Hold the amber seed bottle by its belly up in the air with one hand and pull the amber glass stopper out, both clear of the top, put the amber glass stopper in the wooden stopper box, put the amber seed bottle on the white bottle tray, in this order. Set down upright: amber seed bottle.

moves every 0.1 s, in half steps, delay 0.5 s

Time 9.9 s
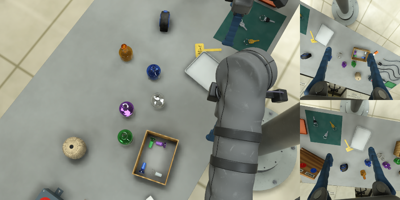C573 R556695368500600500473500404124e595651439 L536677292500600500474500404124e528633212

hold
R496502501498504500500 L500500500502498498500
R488506503496508499500 L498502502503496495500
R474512504491518498500 L495504505506490489500
R458518505487528497500 L492508510508484480500
R444524508483538496500 L490508512510478473500
R436528508480544494500 L489510515513474468500
R432530509478546495500 L487510515515472468500
R430530509478548495500 L487510515515472468500
R428530510479548496500e500558492 L487510515515472468500
R428530510479548496500e499560488 L487510515515472466500
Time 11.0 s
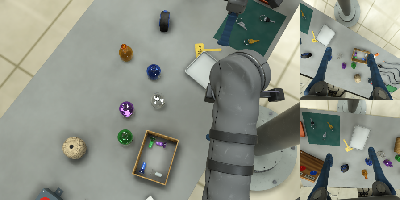C573 R551697368501600495463496407124e595655439 L535677293507600504479505402124e528637210

R428530510479548496500 L487510515515472466500
R428530510478548495500 L487510515515472466500
R428530510478548495500 L487508517515472468500
R428530510479548496500 L485508518515472468500
R428532510479550496500 L485508518517472466500
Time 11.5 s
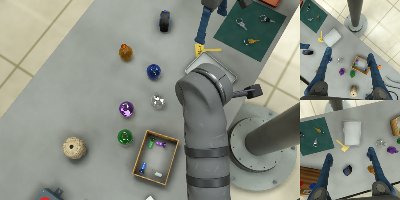C573 R539702370502598481438486423124e595663438 L533679296525596515498516401124e528643208

R428530510479550496500 L485508516517472466500
R426530510477550497500 L485508516515470466500
R426530510477548497500e496552474 L485508516515470466500
R429530512478548495500e494552471 L485508516515472466500
R429530512478548495500 L485508516515472466500
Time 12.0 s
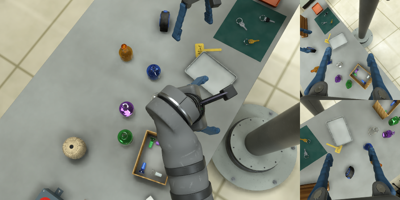C573 R524709372496594466415479452124e594675434 L530681299543584532523524406124e530653204

R426530510478548495500 L485508516515472468500
R427530512479550496462 L485508516515472468500
R427530512479550496500 L483508516515472468500
R427530512479550496500 L483508516515470466500
R427530512478548495500 L481506516517470466500
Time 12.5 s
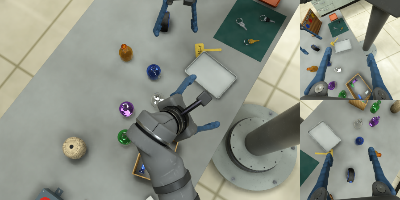C573 R511714374487589456404478483124e593682430 L527682302552571548545526414124e533660201

R427530512478548495500 L481506516517470466500
R427530512478550495500 L481508515515472466500
R427530512479550496500e488538456 L483508516515472466500
R427530512479550496500 L483508516515472466500
R427530512479550496500 L483506514515472466500
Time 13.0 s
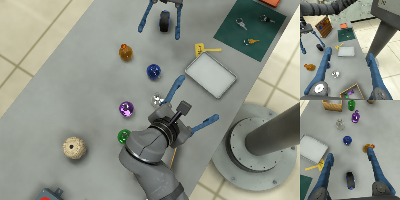C573 R496720376475582449403482518106e592690424 L524684305555553565565521427124e537666197

R433528511481544496500 L483506514514474470500
R443522511483538498500 L484506512513476475500
R459516507487528499500 L490504508510482481500
R475510506494518499500
hold
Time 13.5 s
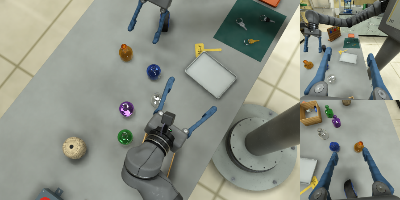C573 R481726379459575448416492554086e588697414 L521686309550531581583509445124e542674193

L498500500502498498500
hold
hold
hold
R495512495
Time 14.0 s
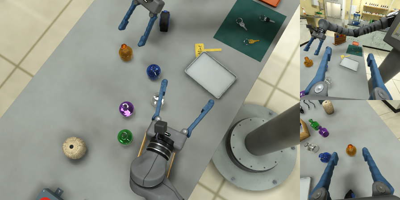C573 R472730380450571450429500570086e586699409 L518686311543518588590501456124e545676191

R490526490
R481552478
R471572470
R467584462
R468582464
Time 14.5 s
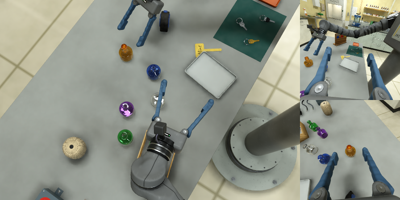C573 R471730380450571451430500571086e586699409 L518686311543517589590500457124e546677190

R473568471
R479550480
R487532487
R492520492500502500460
R495512495500502500460
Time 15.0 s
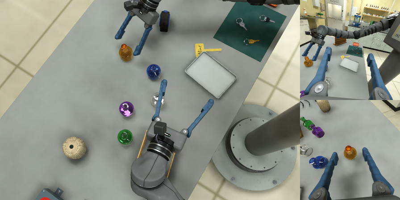C573 R466743375450571450430500571086e582700401 L518686311543517589590500457124e546677190

R497506497500500500460
hold
R500502500
R500502500500500500460
R500500500500500500490
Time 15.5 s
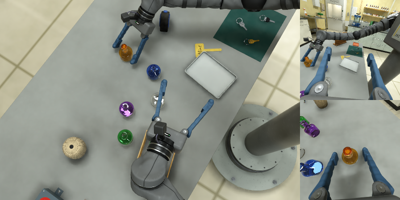C573 R463750372450571450430500571086e579699397 L518686311543517589590500457124e546677190

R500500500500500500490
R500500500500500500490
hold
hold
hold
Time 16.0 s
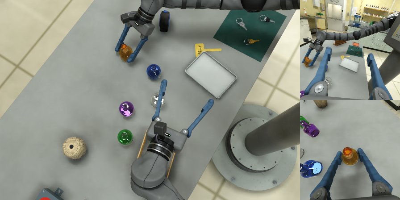C573 R463751372450571450430500571053e578699396 L518686311543517589590500457124e546677190

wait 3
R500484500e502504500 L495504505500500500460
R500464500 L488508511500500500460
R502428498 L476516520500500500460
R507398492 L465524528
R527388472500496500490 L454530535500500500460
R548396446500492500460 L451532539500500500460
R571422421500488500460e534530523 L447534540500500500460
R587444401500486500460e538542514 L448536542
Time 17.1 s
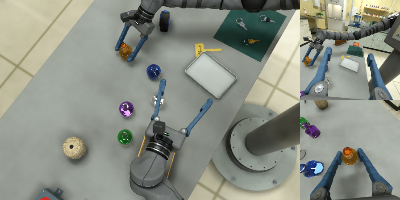C573 R463748372450571450430500572054e579699396 L517687312543517589590500457123e545677191

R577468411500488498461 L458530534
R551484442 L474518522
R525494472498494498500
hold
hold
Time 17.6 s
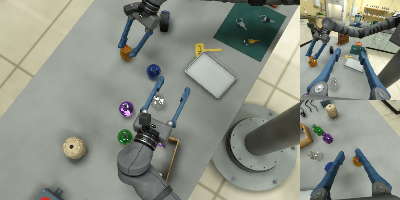C573 R472727361451571449427499568015e584702403 L507694319543517589590500456044e538683203

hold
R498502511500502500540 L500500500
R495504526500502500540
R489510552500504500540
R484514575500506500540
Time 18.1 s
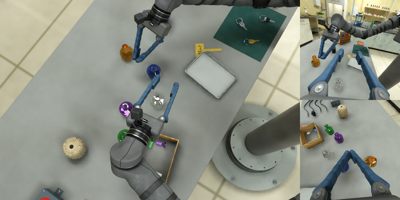C573 R478725354454571447425500566000e586705403 L504696322543517589590500456044e536684207

R480518595500508500540
R477522601500510500540
R475530590500510500540
R471542572500508500527
R465562536e484500475
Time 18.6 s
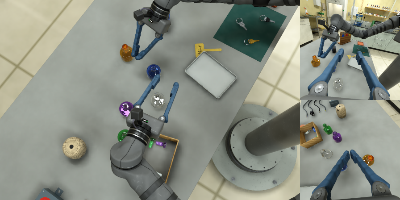C573 R477727360453571448426500567026e587704405 L504696322543517589590500457044e536684206

R460580503
R460588478
R464584469
R474568473
R481550478
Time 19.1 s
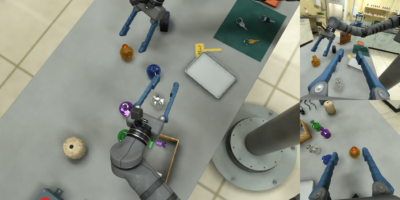C573 R472732376450571450429500571086e587701408 L504696322543517589590500457044e536684206

R487532487
R490518492500502502460
R495510495500502502460
R497506497500502500460
R498504498500500500460
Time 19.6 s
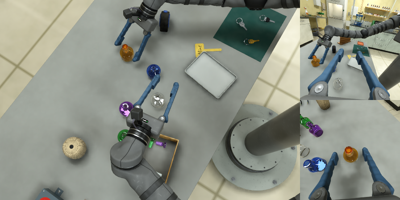C573 R465747372450571450429501571086e581701399 L504696322543517589590500457044e536684206

R500502500500500500460
R500502500500500500490
R500502500500500500490
R500502500500500500490
hold
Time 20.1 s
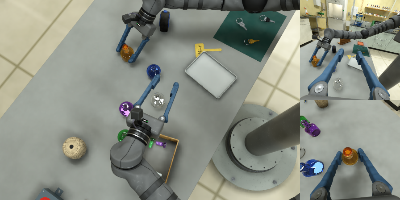C573 R464751371449571450430500572053e580701396 L504696322543517589590500457044e536684206

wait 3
R500486500 L498502502
R500466500 L495504503
R502426498 L490506508
R508396490e504486526 L486508511
R524386470500496500500e510496528 L483512514
R546394447500492498500 L481514515
R568418419500488498500 L479514517
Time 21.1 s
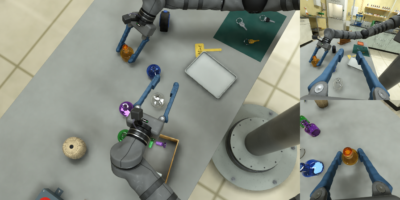C573 R464750371449571450430500571053e580701397 L504696322543517589590500457044e536684207

R585442401500486500500 L479516517
R596460389498484500500 L479516517
R601470383498482498500 L479514517
R601474383498482498500e529524512 L479514517
R596476389500482498500 L479512515
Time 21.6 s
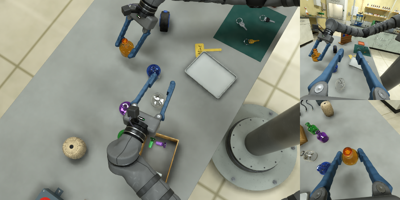C573 R468731366450571450429499570053e583701402 L500698324543517589590500456044e534685211

R582480408500486498500 L483510514
R562484429498488498500 L488508509
R538492457 L493506506
hold
hold
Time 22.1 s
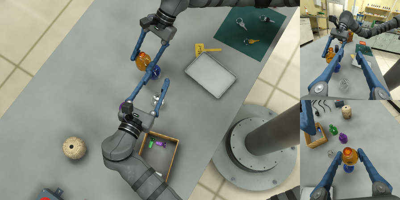C573 R484724347454571446423499564053e589707405 L497701327543517589590500456044e532686215

hold
hold
hold
L504502507
L508504517
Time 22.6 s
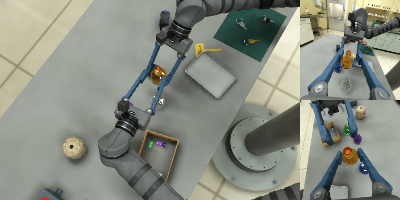C573 R495721334459571443419500558053e591709405 L494702329543517589590500456044e531687218

L516508537
L524510552
L527512556
L523510550500500500460
L516506533500500500460
L508504519500500500460
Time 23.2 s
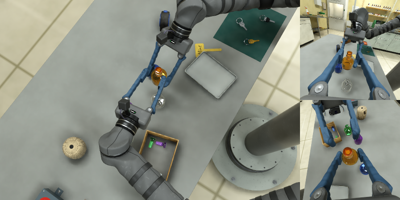C573 R496721333459571442419500558053e591709405 L495703331543517589590500456044e531687219

L504502507500500500461
hold
L500500502
hold
hold
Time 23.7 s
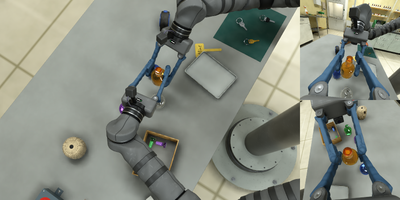C573 R496721333459571442419500558053e591709405 L499705340543517589590500456015e530690223

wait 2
L500496500
L500492500
L500482502
L500472502
L500462502
L500454500
L500460500
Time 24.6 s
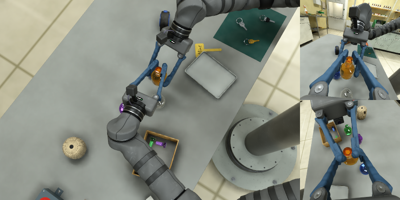C573 R496721334459570442419500558053e591709405 L499705340543517589590500456012e530690224

L500470500
L500482500
hold
hold
hold
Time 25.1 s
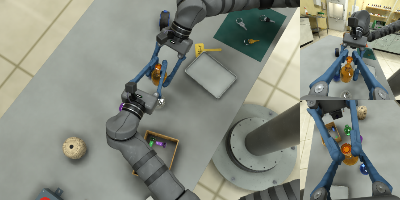C573 R496721333459570442419500558053e591709405 L499698340543517589590500456012e530688223

hold
R511502502 L500500500495500503500
R524504507 L499502496489502506500
R550510514 L499510486479504515500
R570514519 L499520467470508521500
R587516524e570534538 L496536437462510525500
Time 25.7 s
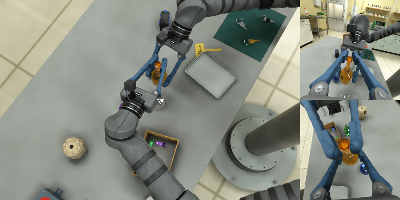C573 R496721333459570442419500558053e591709405 L499695340543517589590500456012e529686222

R598520526 L494550407459512526500
R602520527 L491562383457512528500
R605522528 L490566371455512528500
R605522528 L491568367455514528500
R605522528 L491570365455514528500
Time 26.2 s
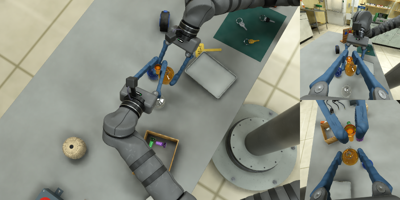C573 R503722336458570442419500558053e596711408 L499697338543530585589502454012e528682221

R605524528e598518536 L490570363455514528500
R603528529e603516532 L490570361453512529500
R593534524e600514525 L490570361453512529500
R580538521 L490572363453512529500
R556538514 L491584367457512526500
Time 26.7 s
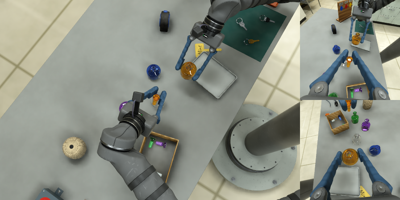C573 R525727342458570442419500559053e616718419 L498711312540563567584504446012e530670209

R535536509 L490598379460512525500
R517534504 L491614406469510519500
R507532503 L496624435478506513500
R502532502 L498614462486504509500
R500530500 L500596482
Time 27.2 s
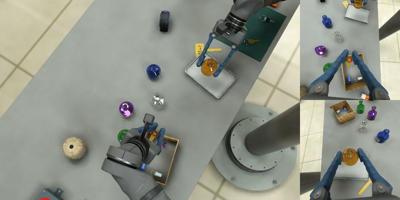C573 R543733346459570442419500558053e635721424 L496725285529586541579502439012e535663199

R500524500 L501564494
R500518500 L500540498
hold
L500510500500500500518
hold
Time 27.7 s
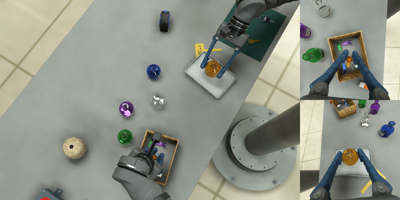C573 R545739347459570442419500558053e640722423 L495745272523594527576500435012e537666197

hold
hold
hold
hold
hold
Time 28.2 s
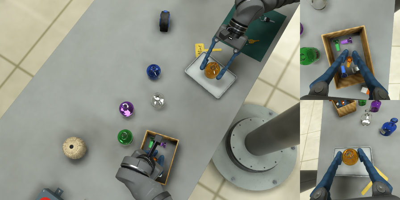C573 R545742347459571442419500558053e641723423 L495752272522594526576500435012e537669198

hold
R500504500 L500484500
R500510500 L500464500
R500522500 L500428498
R502530500 L497398495500500500540
R502534500 L486380483500500500540
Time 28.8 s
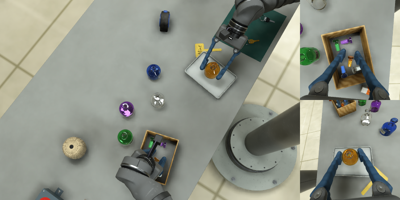C573 R545742347459571442419500558053e641723423 L495752272522594526576500435030e537669198

R500530500 L475380471500500498540
R500524500 L462394457500500498540
R500518500 L456412450502500498540
L464438459500500498540
L476460473500500500540
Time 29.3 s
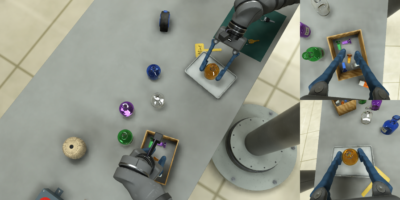C573 R545746347459570442419500558053e643723422 L494738271521594526576501435030e537664196

L487480487500500500540
L494492493500500500540
L497498497500500500540
hold
hold
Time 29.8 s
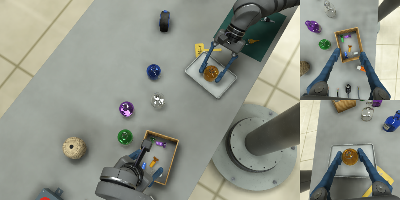C573 R545749347459570442419500558053e644724421 L487722263522594526576500435070e538657194

hold
hold
hold
R500504500500500500525
hold
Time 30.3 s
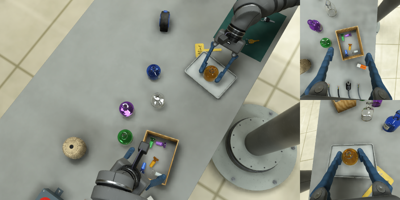C573 R545749347459570442419500558053e644724421 L486721262522594526576500435114e538657194

hold
hold
hold
hold
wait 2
R503492503
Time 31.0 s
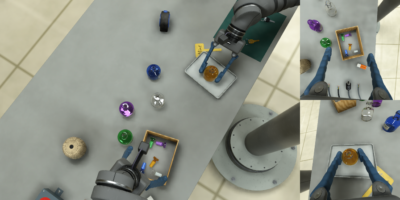C573 R545749347459570442419500558053e644724421 L486721262522594526576500435124e538657194

R506480509e503496505
R515452521500500500540e504484520
R524422534500500500540e504470536
R532394544500500500540e503456553
R536376551500500500540e501444561
R537378549500500500523e501444559
R534394544e499448551
